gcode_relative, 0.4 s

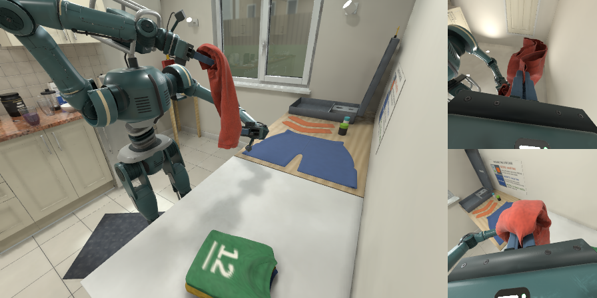R 433 30 1385, 61 66 -43, 74 -68 1, 5. L 485 114 1112, -10 -92 37, 99 -5 15, 3. Base. Camera 886 -539 1460, -51 70 -49, 82 57 -3

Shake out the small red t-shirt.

T1 G91 G1 X-6.4 Y-10.0 Z-13.6 A-0.8 B0.7 C4.0 S2.5
T2 G91 G1 X1.0 Y7.3 Z23.0 A-0.2 B-15.5 C0.2 S0.5
